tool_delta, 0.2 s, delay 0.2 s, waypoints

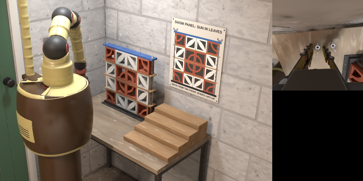R -374 1209 2473, 0 100 0, 72 0 70, 36. Base. Camera 1255, 0 41 91, 100 -1 0

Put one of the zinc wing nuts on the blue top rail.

R500501524500500499500 B501500500
